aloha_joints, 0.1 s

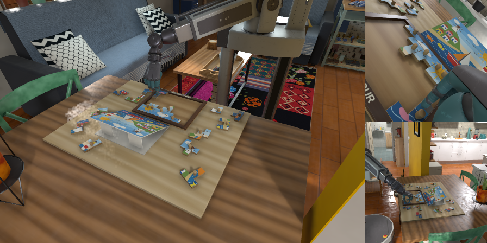R joints 57 73 54 39 -67 -87, 428 -387 44, -1 2 -100, 96 27 -1, 6, tips 15 32 122, 17 69 123, 6 36 87, -9 31 78, -19 32 70. Torso joints 702. Base. Camera 1240 93 596, -72 -31 -63, -39 92 0
[1.002, 1.270, 0.054, 0.677, -1.169, -1.511, 0.06, 0.015, 0.032, 0.122, 0.017, 0.069, 0.123, 0.006, 0.036, 0.087, -0.009, 0.031, 0.078, -0.019, 0.032, 0.070, 0.702, 0.000, 0.000, 0.000]

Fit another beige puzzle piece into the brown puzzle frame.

[1.002, 1.272, 0.054, 0.676, -1.170, -1.510, 0.09, 0.015, 0.029, 0.122, 0.016, 0.068, 0.123, 0.006, 0.036, 0.087, -0.008, 0.031, 0.078, -0.018, 0.032, 0.071, 0.702, 0.000, 0.000, 0.000]
